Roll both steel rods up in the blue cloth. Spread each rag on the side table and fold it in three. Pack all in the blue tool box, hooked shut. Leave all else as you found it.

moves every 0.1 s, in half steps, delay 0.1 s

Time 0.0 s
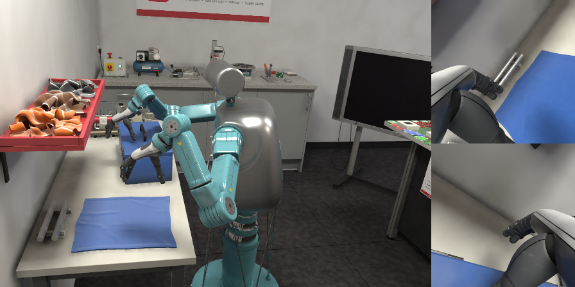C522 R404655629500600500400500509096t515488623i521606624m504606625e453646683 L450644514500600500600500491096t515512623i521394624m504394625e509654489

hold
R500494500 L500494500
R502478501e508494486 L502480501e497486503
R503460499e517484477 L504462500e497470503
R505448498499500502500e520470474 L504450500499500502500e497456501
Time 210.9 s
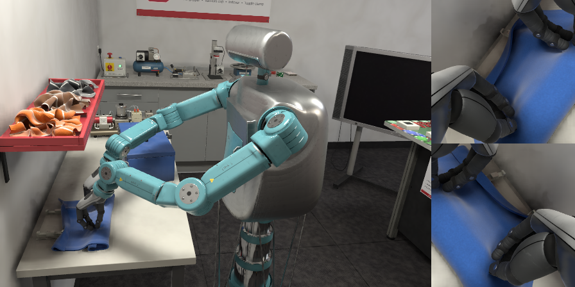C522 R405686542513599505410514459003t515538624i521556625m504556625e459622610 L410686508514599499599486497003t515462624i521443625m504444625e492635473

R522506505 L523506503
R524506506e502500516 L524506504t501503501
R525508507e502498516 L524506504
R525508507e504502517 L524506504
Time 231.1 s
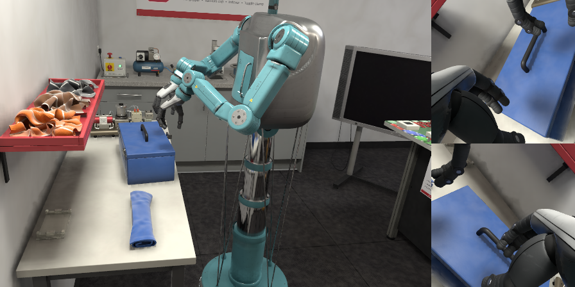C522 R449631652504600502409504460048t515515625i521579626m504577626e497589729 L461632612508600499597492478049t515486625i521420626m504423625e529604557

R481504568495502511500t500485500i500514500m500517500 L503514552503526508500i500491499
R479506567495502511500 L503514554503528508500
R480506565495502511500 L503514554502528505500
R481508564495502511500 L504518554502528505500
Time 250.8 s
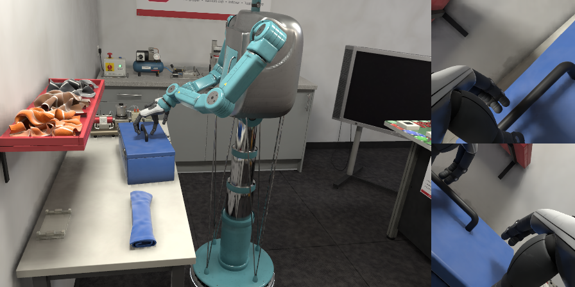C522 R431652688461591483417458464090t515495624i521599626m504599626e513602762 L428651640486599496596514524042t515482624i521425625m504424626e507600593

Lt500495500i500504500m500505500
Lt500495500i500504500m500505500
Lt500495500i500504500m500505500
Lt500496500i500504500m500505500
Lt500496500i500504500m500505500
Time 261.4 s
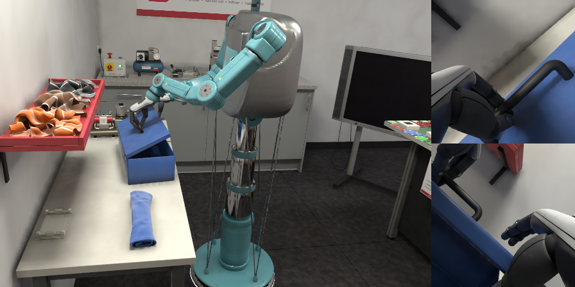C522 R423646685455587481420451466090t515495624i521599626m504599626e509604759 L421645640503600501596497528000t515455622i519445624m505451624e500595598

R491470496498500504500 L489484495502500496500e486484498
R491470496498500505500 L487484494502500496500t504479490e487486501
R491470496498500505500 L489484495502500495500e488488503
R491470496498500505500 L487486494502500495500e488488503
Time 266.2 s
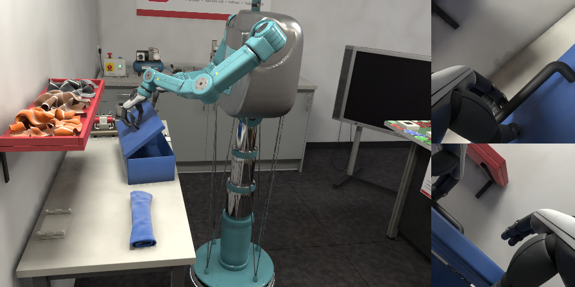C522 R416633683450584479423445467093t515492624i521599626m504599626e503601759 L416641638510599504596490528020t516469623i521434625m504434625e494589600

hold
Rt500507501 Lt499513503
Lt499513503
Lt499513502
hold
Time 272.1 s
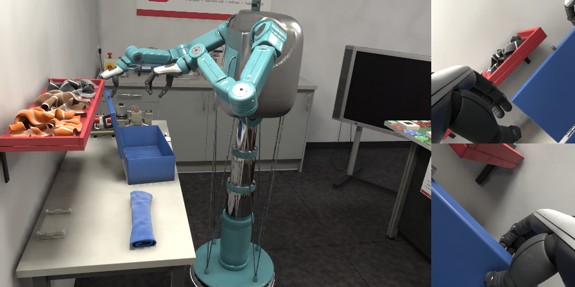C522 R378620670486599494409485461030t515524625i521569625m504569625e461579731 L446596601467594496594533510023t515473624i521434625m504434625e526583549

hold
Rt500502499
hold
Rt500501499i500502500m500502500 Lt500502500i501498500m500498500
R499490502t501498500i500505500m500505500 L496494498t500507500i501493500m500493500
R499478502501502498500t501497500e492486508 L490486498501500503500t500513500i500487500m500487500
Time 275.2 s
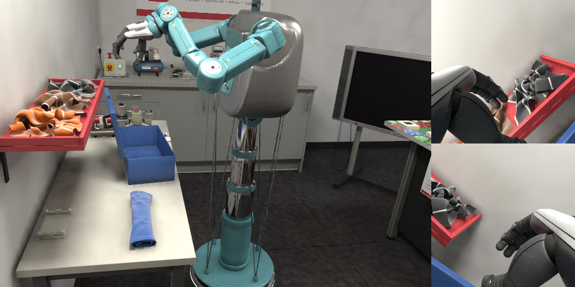C522 R406565664471595491409469474040t515519624i521574625m504574625e456567734 L419565600469595496594532511059t515490624i521416625m504416625e498568558

L499504488503500499500 B514542500
L499502488 B517551500
B519556500
B519556500
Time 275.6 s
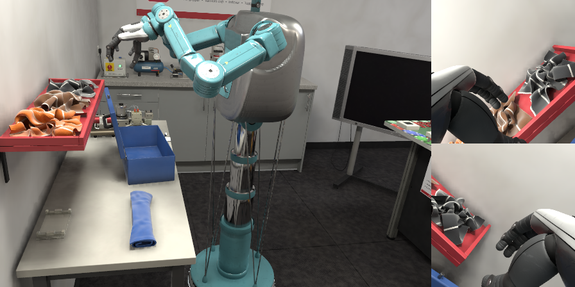C522 R404565646471595491409469474040t515519624i521574625m504574625e454567716 L417565582469595497594531511059t515490624i521416625m504416625e496568540

B517551500
B515544500
B511534500
B507521500
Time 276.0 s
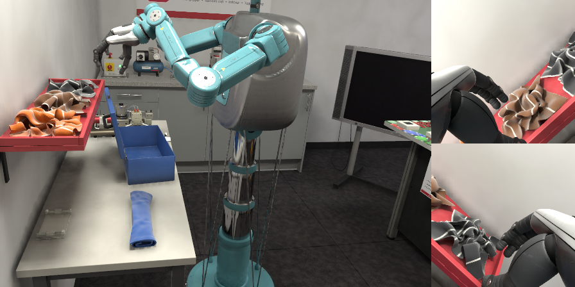C522 R401565621471595491409470474040t515519624i521574625m504574625e451567692 L414565557469595497594531511059t515490624i521416625m504416625e493568517

hold
hold
hold
hold
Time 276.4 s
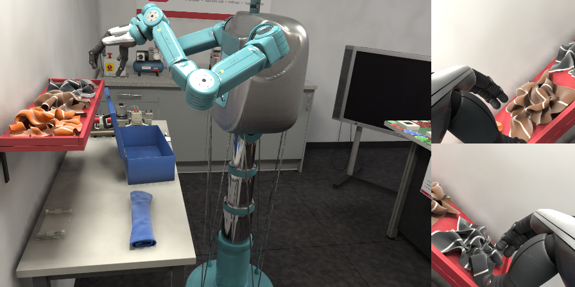C522 R401565616471595491408470474040t515519624i521574625m504574625e450567687 L414565552469595497594531511059t515490624i521416625m504416625e492568511

hold
hold
hold
hold
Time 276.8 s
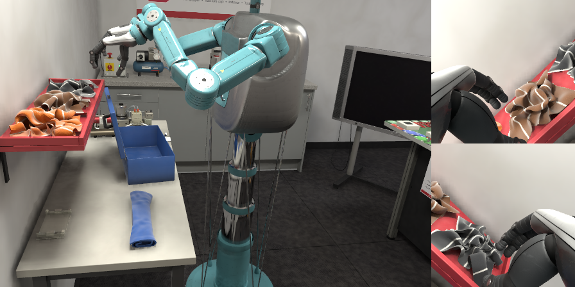C522 R401565616471595491409469474040t515519624i521574625m504574625e450567687 L414565552469595497594531511059t515490624i521416625m504416625e492568511

hold
hold
Rt500501500m500499500 L498500499t500498500i500501500m500501500
R495500502501496498500 L493500512499504497500t500492500i500506500m500506500
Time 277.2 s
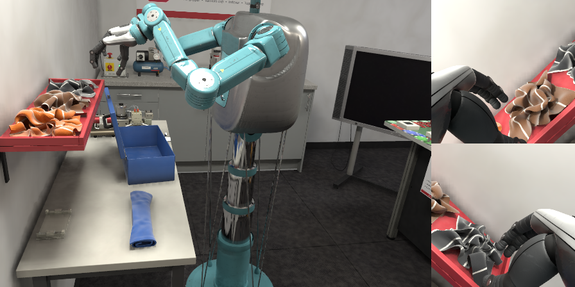C522 R401565616471595491409469474040t515519624i521574625m504574625e450567687 L414565552469595497594531511059t515490624i521416625m504416625e492568511

R490502507502492496500t500508499i500495499m500497499 L487502525500508496500t500487500i500512500m500512500
R483506510503488493500t500502500i500498500m500498500 L477506538500514491500i500512500m500512500
R475508511504484491500t500504500i500498500m500498500 L468508547500518489500t501493499i500504499m500502499
R471512511505482489500t501513498i500492499m500495499 L462514556499522488500t500501500i500501500m500501500
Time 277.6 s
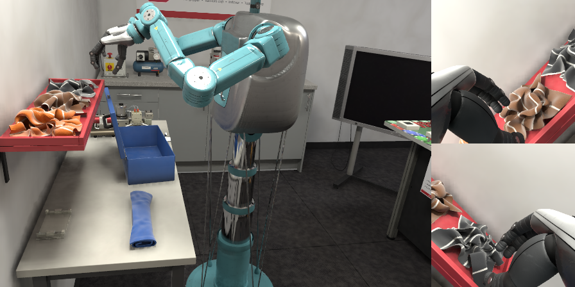C522 R399566617474596491409472468033t516524624i521571625m504572625e450567688 L411566557472596498596528506039t515480625i521426626m504426625e489567514

R468516512506480487500t500501500i500499500m500499500 L459518558499524487500t500499500i500502500m500502500
R465520511506478487500t500509498i500494499m500496499 L456520555499524487500t501488497i499511498m500507499
R464522508506478487500t499493501i500503501m500501501 L455522552499524487500t500499500i500501500m500501500
R463526504507476490500 L454526550499524487500t500495500i500503500m500502500
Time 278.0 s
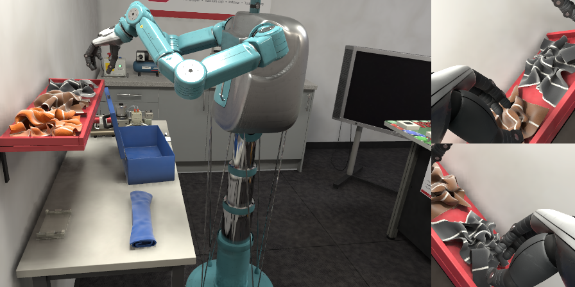C522 R393569620484598492413482454024t516529623i521568625m504569625e450565690 L403569569482598501598518489031t515476624i521431625m504429625e482564523

R464530502507476490500i500504501 L455530548497522488500t499505501i500496501m500499500
R462536503507476490500m500501500 L454536545497522488500
R462540503508476491500 L453540543497522488500
R466540503508478492500 L459538534498518490500
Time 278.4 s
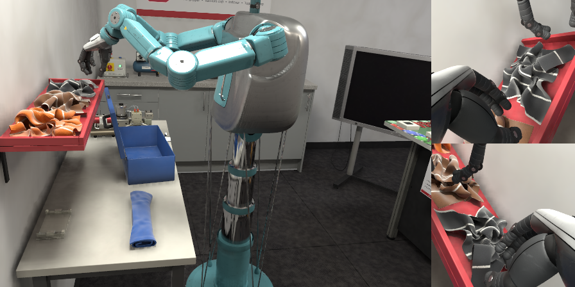C522 R386575620492600495420491441031t515524624i521570625m504570625e449562687 L395575578491600502596509475028t515474624i521431625m504430625e475559535

R471534500505482493500 L467532525499514493500
R480524500504488495500 L476526516498510495500
R488516501503492497500 L484516511499508497500
R495508502 L493508506
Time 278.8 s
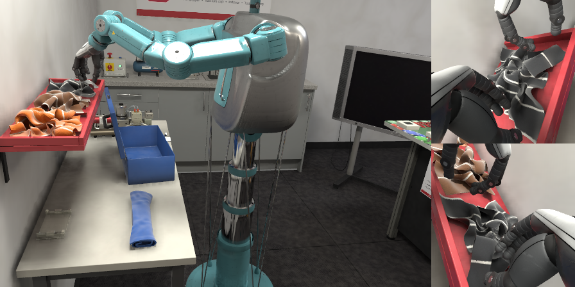C522 R379583621499600499430499429032t515524624i521570625m504570625e447560682 L387583585500600500592500462032t515477624i521430625m504430625e472554546

hold
hold
hold
R499504497 L497504501
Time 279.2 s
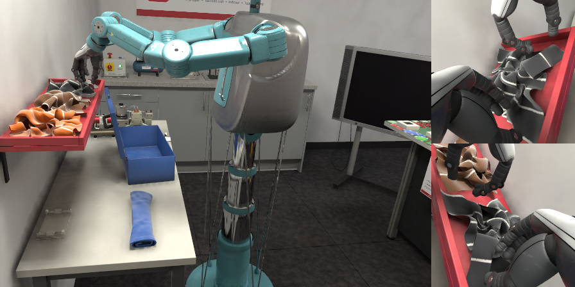C522 R379584621500600500431500428032t515524624i521570625m504570625e447559681 L386584586500600500592500460032t515477624i521430625m504430625e471553547

R497510497 L497510503500498500500
R498516495 L497516503498496499500
R499520493 L497520503498494499500
R499522493 L496522505499494502500
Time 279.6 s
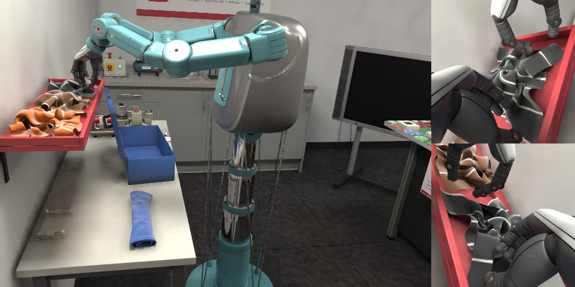C522 R378586621500600500431500428032t515524624i521570625m504570625e447560681 L385586586500600500592500461032t515477624i521430625m504430625e471554548

R500526496 L496526505499492502500
R499528497 L497528503500494500500
R499526497 L499526502500494500500
R500524500 L500522500
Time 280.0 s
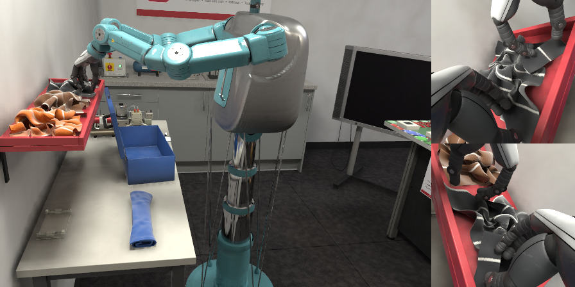C522 R378590620500600500431500428032t515524624i521570625m504570625e448562680 L384590587500600499594500466032t515477624i521430625m504430625e472556550

R502520501 L501520498500498500500
R500512500 L500514500
R498508499500498500500 L500508500500498500500
L500504500
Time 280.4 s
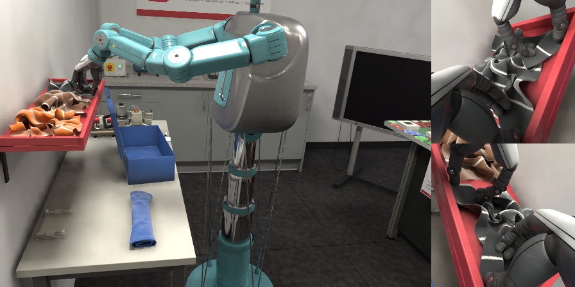C522 R378595619500600500431500428032t515524624i521570625m504570625e448564680 L384595587500600500595500468032t515477624i521430625m504430625e472558550

hold
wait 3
R500504500 L500502500
R500506500
L500502500
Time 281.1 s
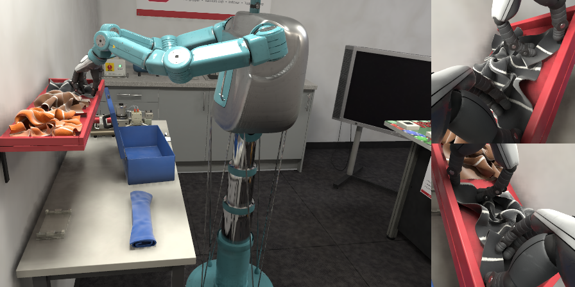C522 R378595619500600500432500427032t515524624i521570625m504570625e449565680 L384596587500600500595500468032t515477624i521430625m504430625e472559550

L498502499
hold
hold
hold
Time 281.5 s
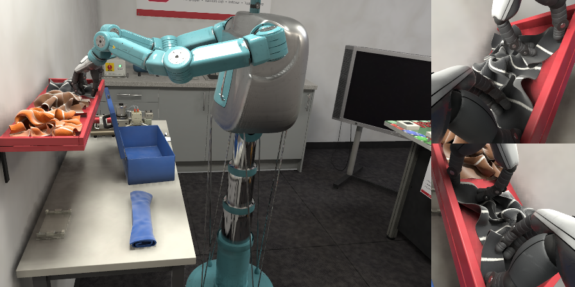C522 R378596619500600500432500427032t515524624i521570625m504570625e449565680 L384596587500600500595500469032t515477624i521430625m504430625e472559550

R500504500t500504500i500495500m500496500 L499500502t500496500i500504500m500503500
Rt500505500m500495500 L497502501
R499502497i500495500m500495500 L496504500i500504500m500504500
R497502497t500504500i500495500m500495500 L496502500t500497500i500504500m500504500
R495500496t500503500i500495500m500495500 L497500503t500497500i500504500
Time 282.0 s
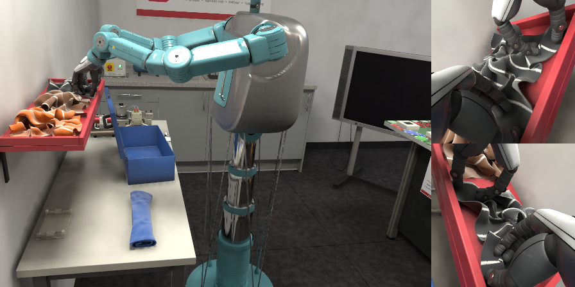C522 R378596619500600500432500427022t515528624i521565625m504565625e449565680 L384596587500600500595500468024t515473624i521434625m504433625e472559551

Rt500503500i500495500m500495500 L497502501i500504500m500504500
R497500497t500503500i500495500m500495500 L496502500t500497500i500505500m500504500
R497500497t500504500i500495500m500495500 L495500502t500497500i500504500
R495500496t500504500i500495500m500495500 L495500502t500497500i500505500m500504500
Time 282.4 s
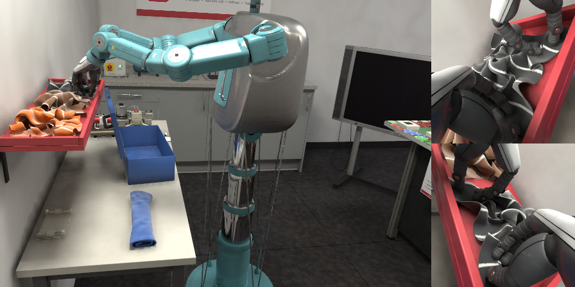C522 R377596618500600500432500427012t515532624i521558625m504560625e448564679 L383597587500600500595500469016t515470624i521439625m504438625e472558552

R497500497t500504500i500495500m500495500 L497502503t500497500i500505500m500504500
R497500497t500504500i500495500m500494500 L497502501t500497500i500505500
R498502499t500504500i500495500m500494500 Lt500497500i500505500m500504500
R500504500t500504500i500494499m500494499 Lt500496501i500505500m500504501
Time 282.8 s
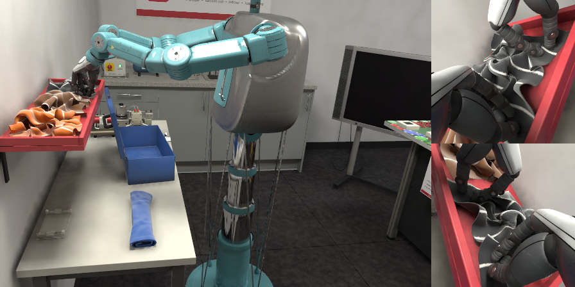C522 R376596618500600500432500427002t515536624i521553626m504554626e448564678 L382597587500600500595500468008t515466624i521445626m504442625e471557553

R500506500t500505500m500494499 L500502500i500506500
Rt500506500i500496499 L500504500t500496500i500506499m500504500
Rt500507499 Lt500493500m500506500
Rt500507498i499497499 Li500503499
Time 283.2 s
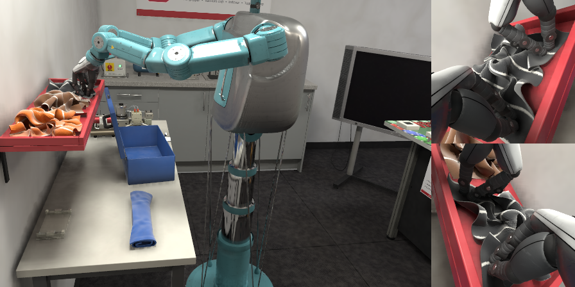C522 R376597618500600500432500427000t515537626i521548625m504550626e448564677 L382597588500600500595500468000t515463625i521451625m504446626e471557553

Rt500511497i499494498m501495498 Lt500492499m500505499
Rt501513495i499493497m501494497 Lt500491498m500504499
Rt501513495i499492497m501494497 L498504499t501493498i500503499m500501499
R500496500t502521491i498488494m501491495 L498498499t502485494i499509496m500503498
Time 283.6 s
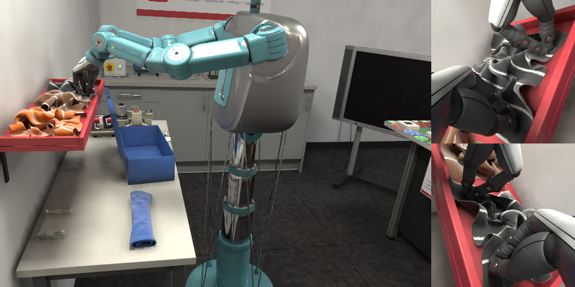C522 R377597618500600500432500427000t515539625i521546624m504549626e448564677 L382597588500600500595500468000t515460625i521450625m504452625e471557553

R500488500t503530486i497482491m501488494 L498488499t503476489i498516493m500507496
R497474501500502500500 L498474499t504470485i497520490m501509495e497482492
R499464502500504500500 L500462500502500501500e496472483
R501456503497504501500 L503456497503498503500i497520490e496476474
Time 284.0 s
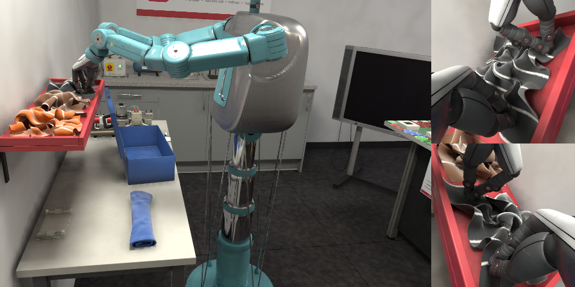C522 R376593618500600500431500428000t514539625i521544623m504547626e448563678 L382593587500600500595500468000t514456624i522451625m505453624e471555553

R502452505496506505500 L504452495502498505500t501493498i498505498m499500500e501484472
R503456508496506505500 L505456493502496505500t501491497e500488476
R503464508497504503500 L505462493t502484494i498510495m498503498
R501474507497502501500 L505474493501498503500t502485495i499510496m499503498
